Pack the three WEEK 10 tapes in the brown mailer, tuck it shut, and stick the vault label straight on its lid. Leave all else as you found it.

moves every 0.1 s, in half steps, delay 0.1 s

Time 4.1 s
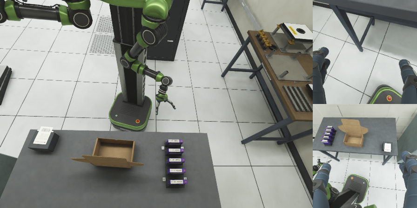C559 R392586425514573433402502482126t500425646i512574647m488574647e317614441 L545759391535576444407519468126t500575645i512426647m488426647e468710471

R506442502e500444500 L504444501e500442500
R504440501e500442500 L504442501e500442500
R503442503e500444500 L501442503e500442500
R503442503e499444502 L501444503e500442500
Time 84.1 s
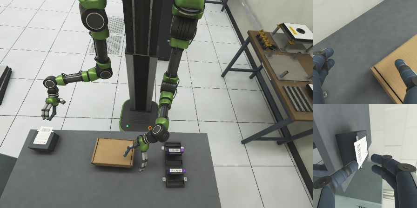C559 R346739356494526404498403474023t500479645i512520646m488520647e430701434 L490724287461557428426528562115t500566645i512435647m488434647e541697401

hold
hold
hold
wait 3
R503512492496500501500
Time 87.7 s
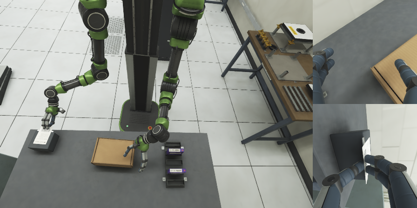C559 R345748343494517402499401483000t500493645i512507646m488506646e424701431 L490724287461557428426528562115t500566645i512435647m488434647e541697401

Ri500493497
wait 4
R501496503
R502480501
R502462501
R503442499
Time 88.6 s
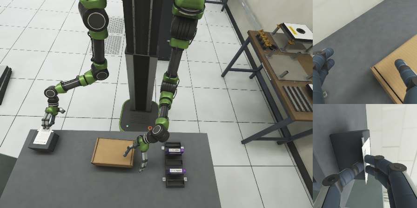C559 R345747343494517402499401483000t500493645i512507646m488506646e424701431 L490724287461557428426528562115t500566645i512435647m488434647e541697401

R503430499
R507420498
R516418495
R549430487
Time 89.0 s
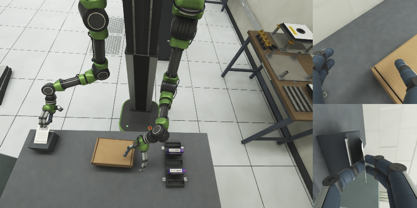C559 R345738342494517402499402483000t500493645i512507646m488506646e426701431 L490724287461557428426528562115t500566645i512435647m488434647e541697401

R584446478
R615466472
R633478469
R642486468
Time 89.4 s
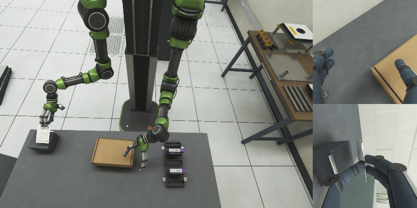C559 R355729339494518402499402482000t500493645i512507646m488506646e433702435 L490724287461557428426528562115t500566645i512435647m488434647e541697401

R646490469
R646492467
R644492467
R644492467
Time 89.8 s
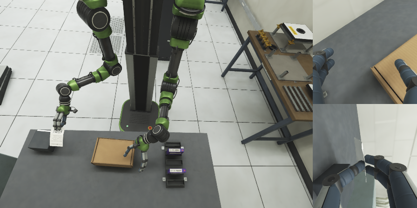C559 R377727334494518402499402482000t500493645i512507646m488506646e444701444 L491724287461557428426528562115t500566645i512435647m488434647e541697401

R644492467
R646492467
R646492467
R646492469
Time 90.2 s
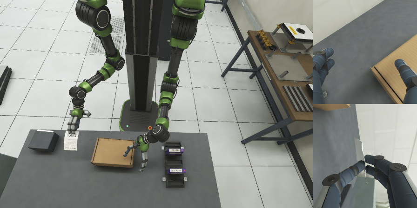C559 R400727329494518402499402482000t500493645i512507646m488506646e447699455 L491724287461557428426528562115t500566645i512435647m488434647e541697401

R644492469
R644492467
R644492467
R647492466
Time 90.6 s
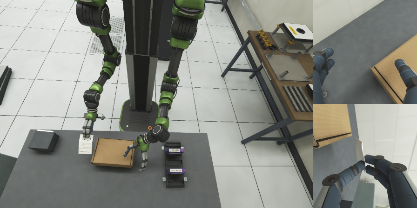C559 R422726323494518402500402482000t500493645i512507646m488506646e440698460 L491724287461557428426528562115t500566645i512435647m488434647e541697401

R644492467
R639492469
R630492471
R611494477
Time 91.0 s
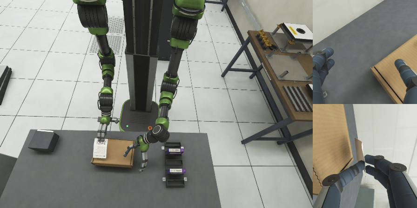C559 R444725318494517402500402483000t500493645i512507646m488506646e433700455 L491724287461557428426528562115t500566645i512435647m488434647e541697401

R586496483
R554496491
hold
R511498499
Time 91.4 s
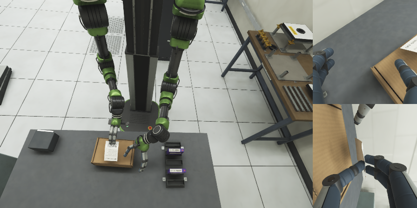C559 R459724315494517402499401483000t500493645i512507646m488506646e432701447 L491724287461557428426528562115t500566645i512435647m488434647e541697401

hold
hold
hold
hold
hold
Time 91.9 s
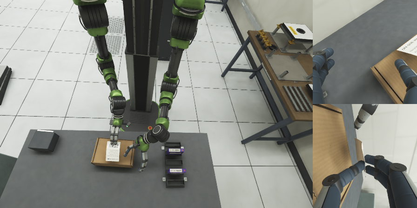C559 R461724314494517402499402483000t500493645i512507646m488506646e432701447 L491724287461557428426528562115t500566645i512435647m488434647e541697401

hold
R497500501
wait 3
R501498503
Ri500494498m500491496
R501500504 L497500501
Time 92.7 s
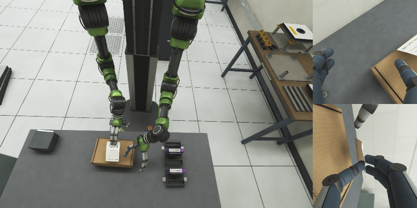C559 R460724314494517402499402483000t500493645i512507646m488506646e432701447 L491724287461557428426528562115t500566645i512435647m488434647e541697401

R501512504500498500500 L482500502
R499526508501496498500 L463502502
R499534510504496499500 L442502503
R498536512511496499500 L427504503
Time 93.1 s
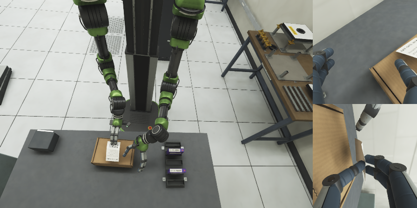C559 R460726314495517402499402483000t500493645i512507646m488505646e432701447 L489724287461557428426528562115t500566645i512435647m488434647e540697401

R499532515520498498500 L424514506
R499530515528498497500 L430524506
R502522513530498498500 L445538507
R502516511526500498500 L461546508
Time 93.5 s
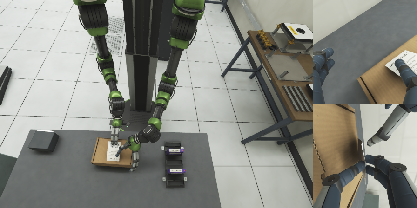C559 R460732316497526403499403474000t500493645i512507646m488505646e432701447 L477726287462558428426528562115t500566645i512435647m488434647e537696399

R504508508517500499500 L476548509
L487542506
R501500504504500499500 L494536504
L497530503
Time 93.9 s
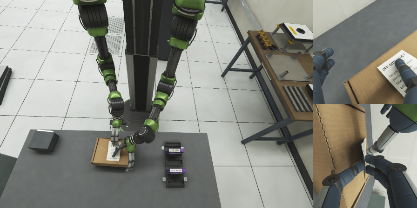C559 R460734318497537407498407463000t500493645i512507646m488505646e433701445 L472733288461557428426528562115t500566645i512435647m488434647e535696399

L499520502
hold
hold
L501514503
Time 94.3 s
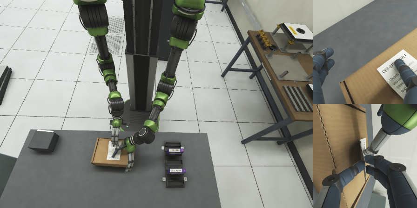C559 R460734318497537407498407463000t500493645i512507646m488505646e433701444 L472735288460557428426526562114t500566645i512435647m488434647e535695399

Lt500501500
hold
Rt500506497i500495498m500494497
Rt500502499i500498499m500498499 L501516503
Rt500499500i500501500m500501500 Lt500502500
R500500506t500498500i500502500m500502500 L501518503
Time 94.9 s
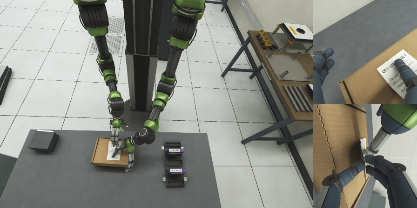C559 R460734318497537407498407463000t500493645i512507646m488506646e433701444 L472736288459557428426525562114t500566645i512435647m488434647e535695399

R501500509t500497500i500504500m500503500
R501500511t500496500i500505500m500505500
R500498513t500493499i500507500m500509500 Lt500502500
R500498513t500493499
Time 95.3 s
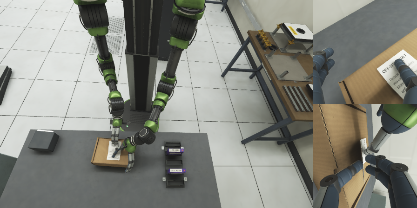C559 R461734319497537407498407463004t500488646i512510646m488508646e433701445 L472736288459557429426525562114t500566646i512435647m488434647e535695398

R500498513t500495499i500504500 Lt500502500
hold
R501498511
R499498510t500503498
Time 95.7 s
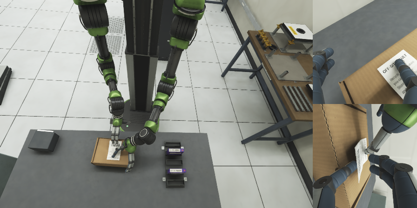C559 R461734319497537407498407463020t500478646i512515646m488516646e433701446 L472736288459557429426524562115t500567646i512435647m488434647e536695398

Rt500504498
R499498510t500505498 Lt500502499
Rt500505498
Rt500506498
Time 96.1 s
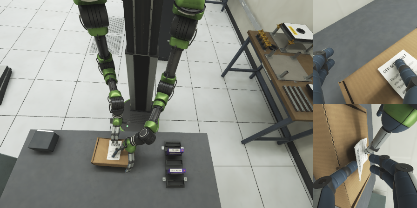C559 R460734320497537407498407463020t500479646i512516646m488516646e432701446 L472736288459557429426524562115t500567646i512435647m488434647e536695398

hold
Rt500505499
hold
Rt500504499
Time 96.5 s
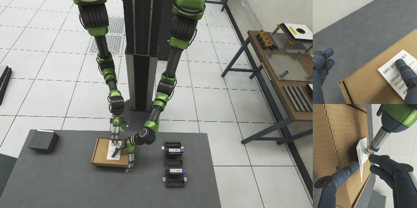C559 R460734320497537407498407463017t500482645i512516646m488516646e432701447 L472736288459557429426525562116t500567645i512435647m488434647e535695398

hold
Lt500501501
R502500507
Lt500500501
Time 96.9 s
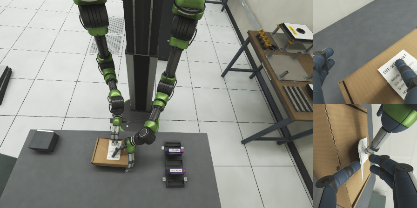C559 R460734320497537407498407463015t500484645i512516646m488516646e432701447 L472736288459557429426525562116t500567645i512435647m488434647e535695398

R501500509t500501499
Rt500501500
hold
R502498507
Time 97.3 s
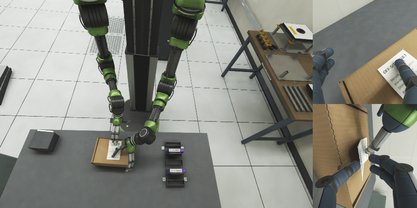C559 R460734321497537407498407463015t500483645i512516646m488516646e432701447 L472736288459557429426524563115t500567646i512435647m488434647e536695398

hold
Rt500499500
Lt500500499
hold
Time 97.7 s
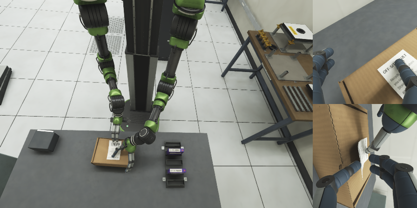C559 R461734322497537407498407463014t500484645i512516646m488516646e432701448 L472736288459557429426525562115t500567646i512435647m488434647e535695398

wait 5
Lt500500501
R498500499
hold
hold
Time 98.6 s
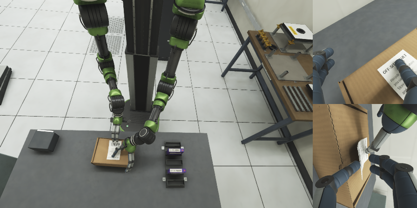C559 R461734322497537407498407463016t500483645i512516646m488516646e432701448 L472736288459557429426525562115t500567645i512435647m488434647e535695398

hold
R501494515502500501500t500495500i500505500m500505500 L501514504
R500488532504500499500t500487500i500513500m500513500 L502510507
R495476551509500499500t500479500i500521500m500521500 L502508513
R483466562513500498500t500475500i500526500m500526500 L503508522
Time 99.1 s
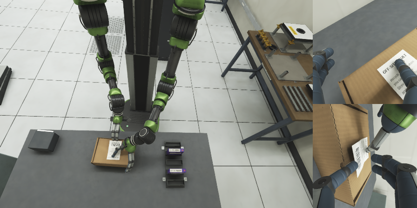C559 R461733324497539408498408461030t500475645i512523646m488523647e431701449 L472736288459557429426525562115t500566646i512435647m488434647e535695399

R452456553517500499500t500474500i500527500m500526500 L503508535
R418452535521502501500 L505508546
R395450517523502501500 L506508551t500504499
R382450504523502500500 L505510553
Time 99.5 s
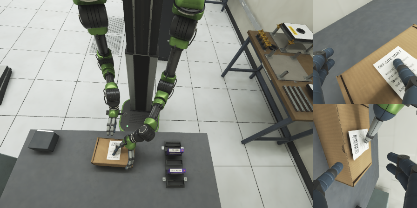C559 R450726332497548413498412452087t500447646i512552647m488551647e432700454 L472736294461557428426526561112t500564647i512435647m488434647e537697404

R382452500523502500500m500502500 L503510552t500505499
R389456498522504499500 L503510552t500506498
R407462500519504500500 L505510554t500506498
R430470501515502501500 L505510553t500507498
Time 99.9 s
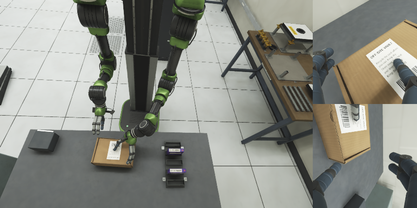C559 R435720331497558418497418443090t500446646i512553647m488553647e436701450 L472736300461557428425526561113t500564646i512435647m488434647e538699409

R457480502 L505510553
R478490501 L505510546t500506498
R491496501 L504508520
L501508492
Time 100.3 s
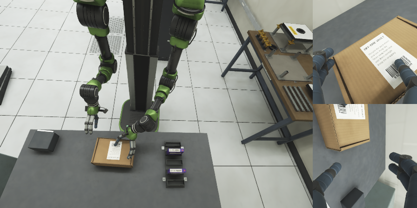C559 R428717332496561421497421439090t500446646i512553647m488553647e437701444 L473736307461557428426526561115t500567646i512435647m488434647e540700416

L498506463
L496506444
L496504431
L497504427t500497501
